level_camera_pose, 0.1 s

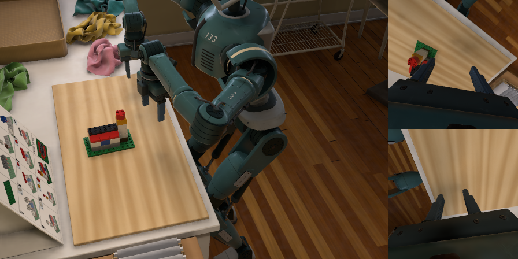R -181 1092 1560, -1 100 2, -95 0 -32, 44. L -100 1025 1271, 0 100 0, 57 0 -82, 80. Base. Camera 2035, 2 66 75, 100 -3 0
R455773640499600502405500468044 L475756568500600500557500418080 B500500500

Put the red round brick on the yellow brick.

done
